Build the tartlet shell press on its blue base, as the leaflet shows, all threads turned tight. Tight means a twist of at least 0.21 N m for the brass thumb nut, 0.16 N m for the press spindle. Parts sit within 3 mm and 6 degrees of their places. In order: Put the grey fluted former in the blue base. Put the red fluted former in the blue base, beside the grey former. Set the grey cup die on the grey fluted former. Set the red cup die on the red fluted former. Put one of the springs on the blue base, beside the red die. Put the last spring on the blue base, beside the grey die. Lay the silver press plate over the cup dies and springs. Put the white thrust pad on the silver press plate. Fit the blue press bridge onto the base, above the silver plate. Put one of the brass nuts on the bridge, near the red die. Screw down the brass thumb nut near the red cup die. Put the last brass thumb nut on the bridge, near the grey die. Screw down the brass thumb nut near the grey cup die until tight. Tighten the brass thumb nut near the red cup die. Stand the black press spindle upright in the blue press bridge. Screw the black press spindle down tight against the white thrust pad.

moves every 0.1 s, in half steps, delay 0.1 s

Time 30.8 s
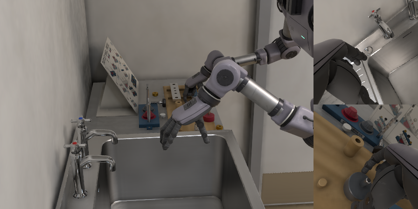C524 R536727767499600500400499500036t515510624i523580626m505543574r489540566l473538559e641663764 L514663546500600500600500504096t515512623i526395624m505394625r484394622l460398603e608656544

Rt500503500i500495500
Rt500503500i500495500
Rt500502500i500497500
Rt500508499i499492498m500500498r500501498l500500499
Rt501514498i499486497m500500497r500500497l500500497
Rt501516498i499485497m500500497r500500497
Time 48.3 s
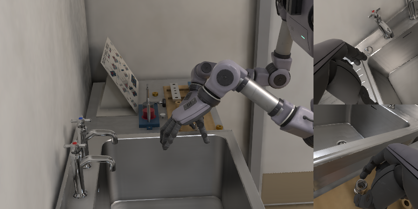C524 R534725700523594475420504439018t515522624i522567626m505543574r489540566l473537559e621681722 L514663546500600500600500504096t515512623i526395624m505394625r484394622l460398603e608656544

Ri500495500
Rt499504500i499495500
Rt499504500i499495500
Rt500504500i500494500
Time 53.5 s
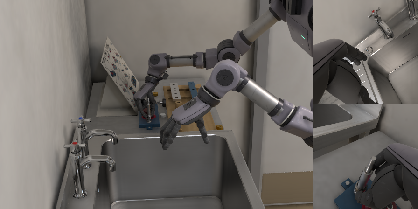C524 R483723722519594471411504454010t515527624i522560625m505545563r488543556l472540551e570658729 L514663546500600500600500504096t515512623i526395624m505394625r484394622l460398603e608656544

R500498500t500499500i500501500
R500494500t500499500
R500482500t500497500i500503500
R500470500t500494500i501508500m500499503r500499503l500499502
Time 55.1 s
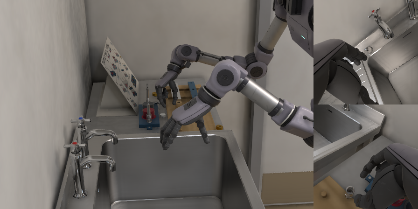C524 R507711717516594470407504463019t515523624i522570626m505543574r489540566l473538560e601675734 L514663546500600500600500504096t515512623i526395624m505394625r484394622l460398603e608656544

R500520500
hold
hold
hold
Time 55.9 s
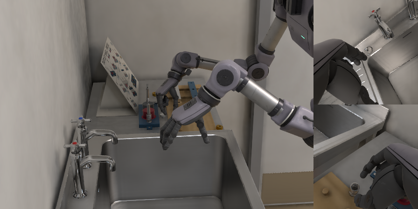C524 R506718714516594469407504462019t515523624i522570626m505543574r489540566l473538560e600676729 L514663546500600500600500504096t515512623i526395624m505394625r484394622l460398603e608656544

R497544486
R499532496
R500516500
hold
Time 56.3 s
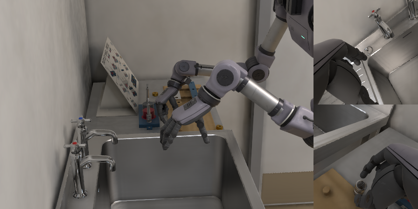C524 R506725712516594469407503462019t515523624i522570626m505543574r489540566l473538560e600676727 L514663546500600500600500504096t515512623i526395624m505394625r484394622l460398603e608656544

hold
hold
Rt500503500i500496500
Rt500504500i499495500
Rt500504500i499495500
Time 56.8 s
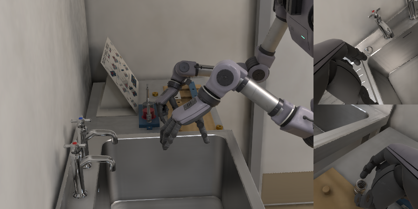C524 R506725712516594469407503463015t515525624i522567626m505543574r489540566l473538560e600676727 L514663546500600500600500504096t515512623i526395624m505394625r484394622l460398603e608656544

Rt500504500i499495500
Rt500503500i499495500
Rt500503500i499495500
Rt500499500i500499499
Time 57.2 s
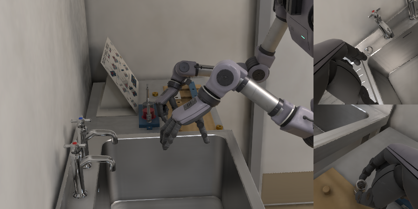C524 R506725712516594469407503463009t515528624i522562626m505543574r489540566l473538560e600676727 L514663546500600500600500504096t515512623i526395624m505394625r484394622l460398603e608656544

Rt501504499i500495498m500500499r500500499l500500499
Rt501509498i499492497m500500497r500500497l500500498
Rt501512497i499489497l500500497
Ri499490497m500500497r500500497
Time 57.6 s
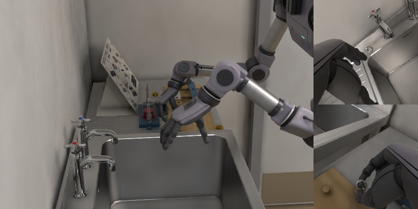C524 R506725712516594469407503463008t514529624i522560625m505543572r489540564l473538558e600676727 L514663546500600500600500504096t515512623i526395624m505394625r484394622l460398603e608656544

Ri499489496m500500497r500500497l500500498
Rm500500497l500500498
Rt503511497m500500497r500500497l500500498
Ri499490497m500500497l500500498
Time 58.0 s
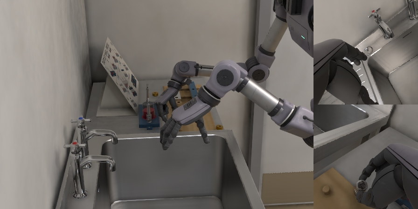C524 R506725712516594469407503463007t514529624i522560625m505543569r489540561l473538555e600676727 L514663546500600500600500504096t515512623i526395624m505394625r484394622l460398603e608656544

R500492500m500500497r500501497l500501498
R500478500
R497460508i499489496m500500497r500501498l500501498
R491442520500504500500
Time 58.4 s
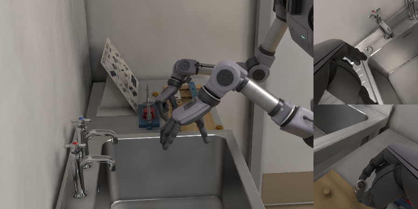C524 R506722712516594469407503463007t514530624i522561626m505543566r488541558l473539553e600676727 L514663546500600500600500504096t515512623i526395624m505394625r484394622l460398603e608656544

R482436539500510500500m500501498r500501498l500501498
R474444562500516500500
R469452577500520500500
R468454581500522500500
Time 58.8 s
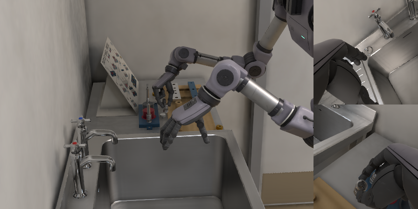C524 R500708725512594468404503473008t514530624i522560625m505544563r488542556l472540551e597672738 L514663546500600500600500504096t515512623i526395624m505394625r484394622l460398603e608656544

R466454583500524500500
R466456580500522500500
R466456580500522500500
R468456581500522500500
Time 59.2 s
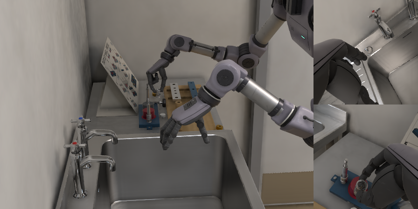C524 R493698743507594466401503490008t514530624i522560625m505544563r488542556l472540551e592666749 L514663546500600500600500504096t515512623i526395624m505394625r484394622l460398603e608656544

R468454581500522500500
R466454583501522501500
R469468574501520501500
R472486566500520500500
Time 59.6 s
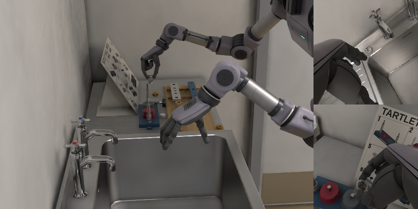C524 R485689760501594465400503506008t514530624i522560625m505544563r488542556l472540551e587658756 L514663546500600500600500504096t515512623i526395624m505394625r484394622l460398603e608656544

R479506548501514499500
R491524520
R497524503501502501500
R501514499
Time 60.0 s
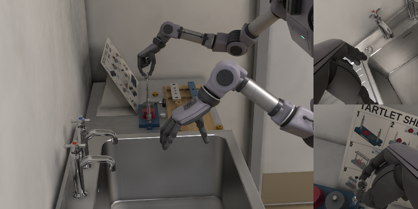C524 R482692767499594466401504513008t514530624i522560625m505544563r488542556l472540551e584656756 L514663546500600500600500504096t515512623i526395624m505394625r484394622l460398603e608656544

hold
hold
hold
R500508500
R501518501
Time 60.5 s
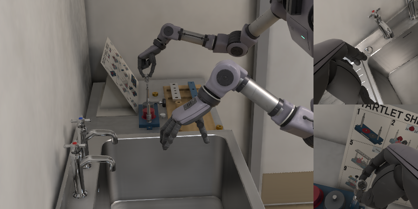C524 R482693767498594466401503513008t514530624i522560625m505544563r488542556l472540551e584656756 L514663546500600500600500504096t515512623i526395624m505394625r484394622l460398603e608656544

R501532501
R500542500
R499550499
R500558500t504510498m500501499r500501500l500501500
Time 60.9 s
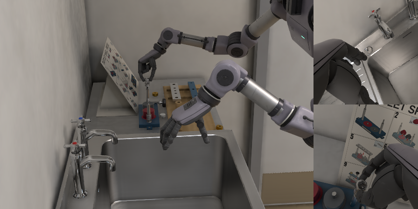C524 R482700767499594466401503513008t514530624i522560625m505544563r488542556l472540551e584657754 L514663546500600500600500504096t515512623i526395624m505394625r484394622l460398603e608656544

R501562499
R500562500
R500558500
R500556500
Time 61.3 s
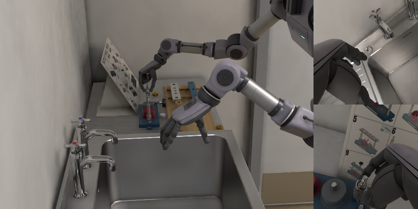C524 R483712767499594466401503513009t516529624i522560625m505545562r488543555l472540551e582658751 L514663546500600500600500504096t515512623i526395624m505394625r484394622l460398603e608656544

R500542500
R500530500t501511497
R500514500
hold
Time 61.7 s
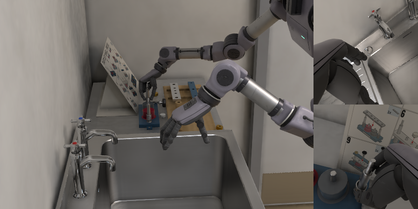C524 R483723767499594466401503513009t515529624i522560625m505545562r488543555l472540551e579657748 L514663546500600500600500504096t515512623i526395624m505394625r484394622l460398603e608656544

hold
R500502500t502508498i499492497
Rt501503499i500497499
R499500501t500499500i500501500
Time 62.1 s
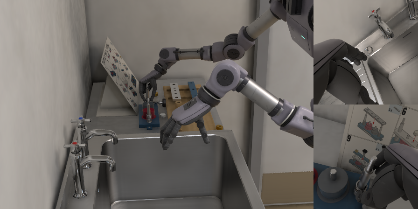C524 R483723767499594466401503513009t515529624i522560625m505545562r488543555l472540551e579657748 L514663546500600500600500504096t515512623i526395624m505394625r484394622l460398603e608656544

R499498501
R500496500t500499500i500501500
R500492500t500499500
R501482501t500497500i500503500
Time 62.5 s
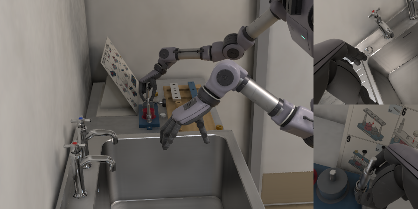C524 R482722767499594466401503513012t515527624i522562626m505545562r488543555l472540551e579657748 L514663546500600500600500504096t515512623i526395624m505394625r484394622l460398603e608656544

R500466500t501494500i501507500m500499503r500499503l500499502
R500442500i501507500m500498507r500497506l501498505
R500418500t500498500m500499508r500497506l501497506
R501404501m500499507r500498506l500498505
